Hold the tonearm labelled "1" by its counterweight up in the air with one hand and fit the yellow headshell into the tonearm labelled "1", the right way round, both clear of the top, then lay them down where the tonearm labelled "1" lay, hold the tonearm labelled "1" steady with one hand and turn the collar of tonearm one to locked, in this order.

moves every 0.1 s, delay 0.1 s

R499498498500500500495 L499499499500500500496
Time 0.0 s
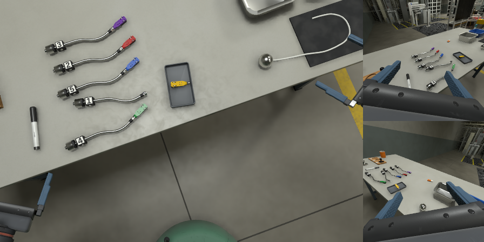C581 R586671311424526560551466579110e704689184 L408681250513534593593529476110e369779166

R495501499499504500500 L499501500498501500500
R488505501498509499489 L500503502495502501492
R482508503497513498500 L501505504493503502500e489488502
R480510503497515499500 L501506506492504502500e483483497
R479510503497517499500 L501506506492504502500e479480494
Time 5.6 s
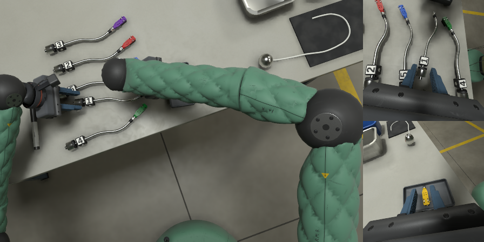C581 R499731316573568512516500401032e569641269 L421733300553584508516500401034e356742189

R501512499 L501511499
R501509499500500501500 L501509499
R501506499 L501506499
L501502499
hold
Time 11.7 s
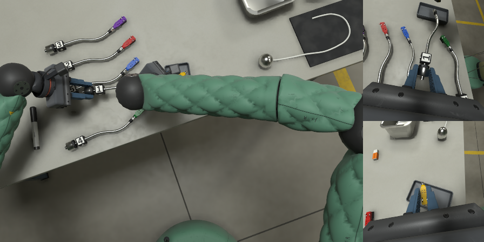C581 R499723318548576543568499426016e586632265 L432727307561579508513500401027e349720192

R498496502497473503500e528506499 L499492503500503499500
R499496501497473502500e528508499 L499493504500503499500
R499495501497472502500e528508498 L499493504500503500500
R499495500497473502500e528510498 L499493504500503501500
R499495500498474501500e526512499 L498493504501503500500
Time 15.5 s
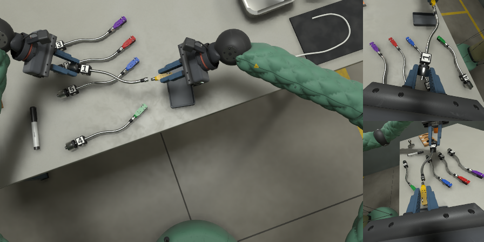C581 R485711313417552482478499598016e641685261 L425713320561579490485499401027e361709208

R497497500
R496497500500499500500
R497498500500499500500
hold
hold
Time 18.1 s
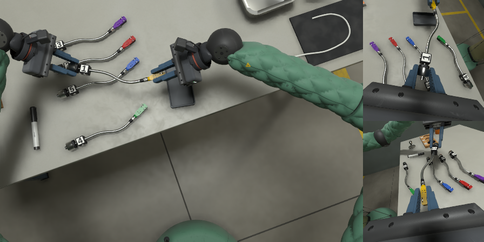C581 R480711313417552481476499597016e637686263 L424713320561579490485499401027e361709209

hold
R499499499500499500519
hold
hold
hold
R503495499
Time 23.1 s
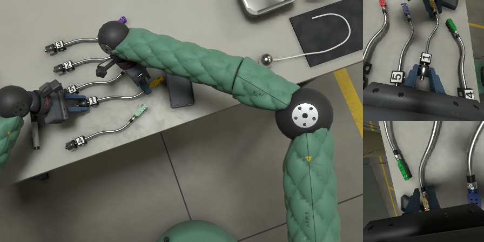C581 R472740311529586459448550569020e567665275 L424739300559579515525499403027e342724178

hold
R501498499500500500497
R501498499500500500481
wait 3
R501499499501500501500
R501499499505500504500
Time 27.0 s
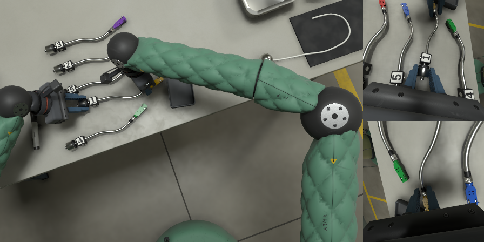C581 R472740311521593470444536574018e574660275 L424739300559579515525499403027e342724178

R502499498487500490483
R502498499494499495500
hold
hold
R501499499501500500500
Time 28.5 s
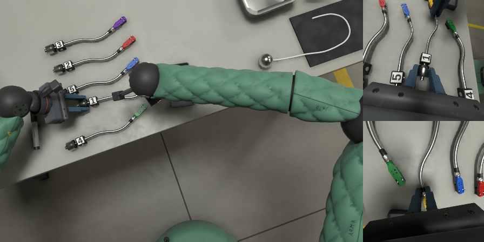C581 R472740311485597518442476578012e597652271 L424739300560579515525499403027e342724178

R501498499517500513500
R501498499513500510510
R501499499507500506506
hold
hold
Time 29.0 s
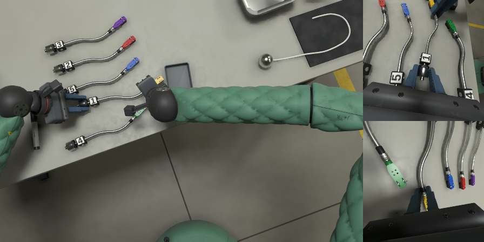C581 R472740311468586540449449569018e608653269 L424739300560579515525499403027e342724179

R501498499500500499500
R501498499496500496500
R501499499490500493500
R501499500484500488500
R501499499480500485500
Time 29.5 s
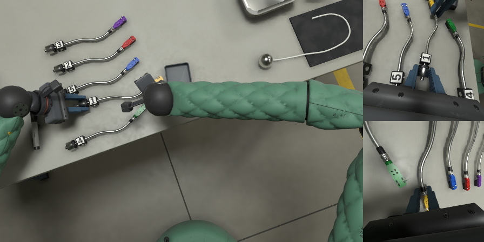C581 R472740311475592531445461574018e605652269 L424739300560579515525499403027e342724178

R501499498478500484500
R501499498478499483500e457510509
R501498498478499483500
R501498498477500483500
R502498498477500483500
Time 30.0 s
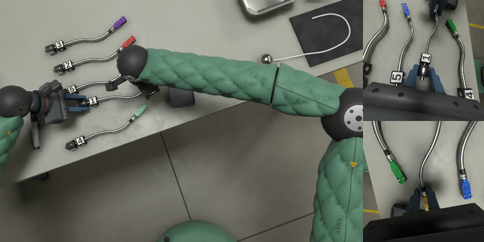C581 R472740311506599490440512579018e587653273 L424739300560579515525499403027e342724178

R502498499479499484500
R502499499483499486500
R501498499488500490483
R501498498493500495500
hold
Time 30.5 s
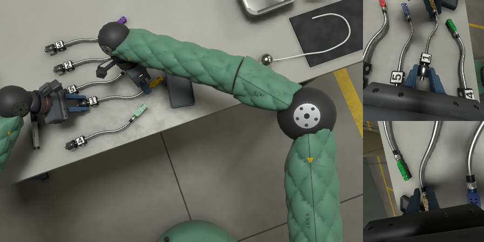C581 R472740311529587459447550569013e567662275 L424739300560579515525499403027e342724178

hold
R502499499501500500500 L501498500
R501499500505500503500
R501499500510500507500e510494499
R501499499516500512500
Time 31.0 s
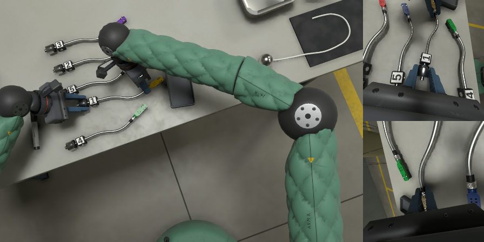C581 R472740311526589463446545571012e567661275 L424739300560579515525499403027e342724179

R501499499520500516500
R501499500522500517500
R501499500522500517500
R501499500522501517500
R501499500522501517500
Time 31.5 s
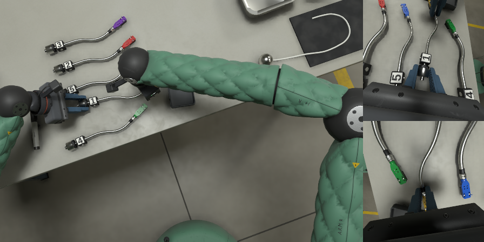C581 R472740311498600501440498580012e588653272 L424739300560579515525499403027e343724179

R501499500522500517500e528496494 L500498499
R501499500522500516500
R501498499517500513500
R501498499512500510500
R501499500507500505500
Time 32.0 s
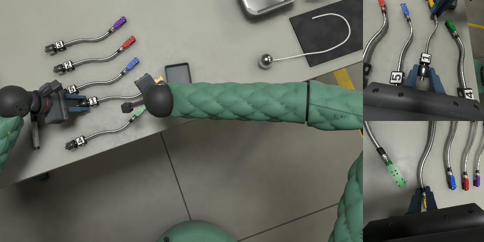C581 R471740311471588537447453571012e605649268 L424739300560579515525499403027e342724179

hold
hold
R502498499500500500510
R502498499500500500506
hold
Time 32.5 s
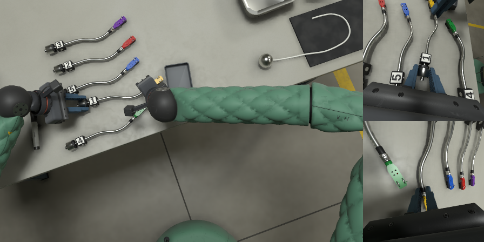C581 R472740311468586540448449569021e607650268 L424739300560579515525499403027e342724179

hold
R501499499
R501499499496501497500
R501499499490500493500
R501499500484500488500
R501499499480500484500
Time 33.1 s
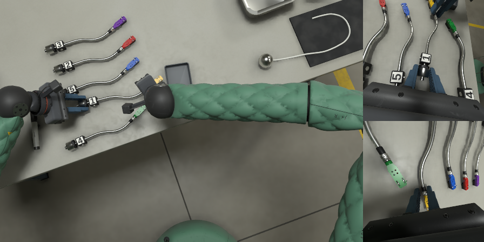C581 R472740311473590534446457572018e604649268 L424739300560579515525499403027e342724178

R501499498478500483500
R501498498478499484500
R502498498478499484500e456515509
R502498498477500483500
R501498498477500483500 L501498499
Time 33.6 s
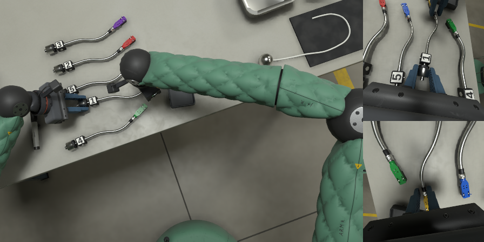C581 R472740311502600495440506580018e587652272 L424739300560579515525499403027e342724178

R502499499479500484500
R502499499483499486500
R501499499488499490483
R501498499494500495500
hold
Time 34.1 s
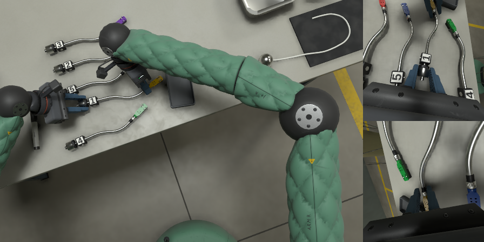C581 R472740311529587459447550569018e565661274 L424739300560579515525499403027e342724179

hold
R502498499
R501499499505500503500
R501499500510500507500e511494499
R502499500516500512500
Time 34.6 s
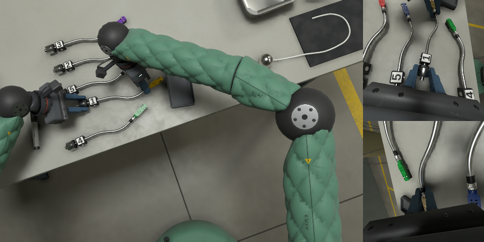C581 R472740311526589463446545571012e569658274 L424740300560579515525499403027e342724178

R502499500521500516500
R501498500523500517500
R501498500522500517500
R501498500522500517500
R501498500523501517500e531492494
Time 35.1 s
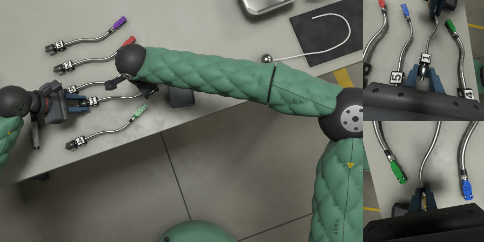C581 R472740311501600496440504580012e587651272 L424739300560579515525499403027e342724178

R501498500523501517500
R501498500522500516500
R501498500518500513500
R501498499513500510500
R501498499507500506500
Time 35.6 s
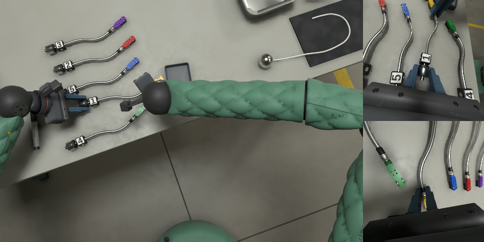C581 R472740311473590535446456572012e603647268 L424739300560579515525499403027e343724179

hold
hold
R501499499500500500510
R501499499500500500507
hold
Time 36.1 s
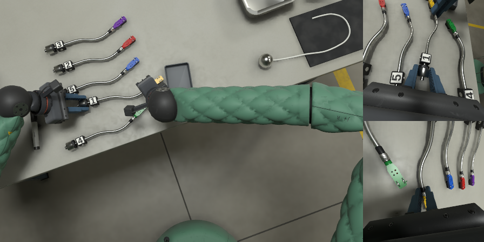C581 R471740311468586540449449569012e606648268 L424739300560579515525499403027e342724179

hold
L501498499500500500511
hold
hold
hold
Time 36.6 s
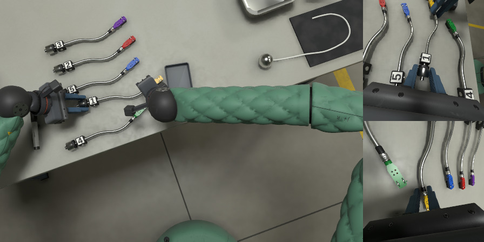C581 R472740311468586540449449569018e606648268 L424739300560579515525499403038e342724178

R501498498 L501497500
R502494497 L501491500
R503489497500500500504e498497499 L501483499500500501507
R505482495e500493497 L500473498
R506476493502500501518e505492496 L497466498500500500507
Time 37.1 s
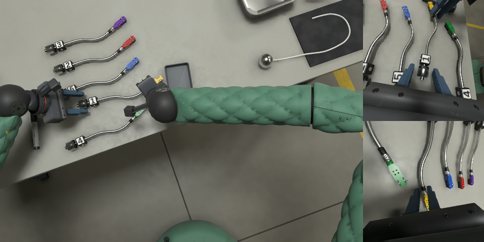C581 R472738311468586540449449569019e607646267 L424736300559579515525499403045e342723179

R508468488506500504500e513490493 L494462497
R510461484511500507513 L491460497500500500508
R513456480514500509500 L490460496
R513455479515500509500 L489462496
R511462482513500508500e521498491 L491469497
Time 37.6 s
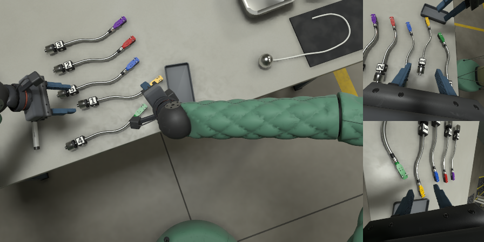C581 R477718303460574554455432558050e621639259 L419715298559579515526499403060e341713180

R508472487510500506500e514500494 L494477498
R504486493505500504500e505503499 L498489499
Re500504502 L500495500
hold
R501498499
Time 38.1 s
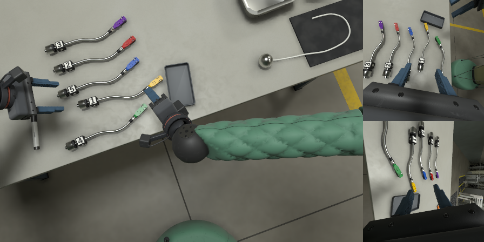C581 R480708298454563563461422550050e626638257 L417707298559579515526499403060e341711181

hold
hold
hold
L501498498
hold
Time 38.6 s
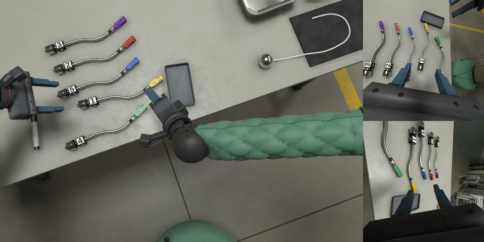C581 R480708298454563563461423550050e626637257 L417707298559579515525499403060e341711181

hold
hold
hold
hold
hold
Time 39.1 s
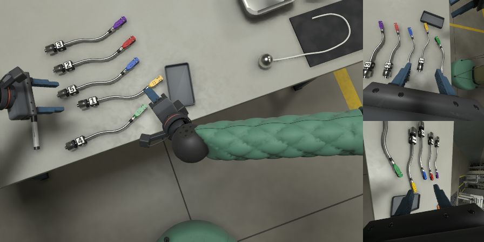C581 R479708298454563563461423550050e626637257 L417707297559579515526499403060e340711181

hold
hold
hold
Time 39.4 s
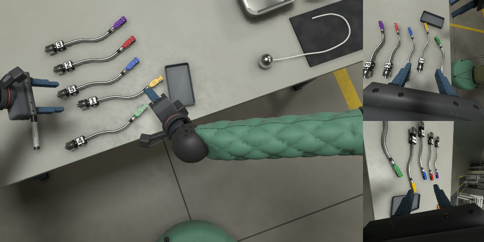C581 R479708298454563563461423550050e626637257 L417707297560579515525499403060e340711181

hold
R501499499
done
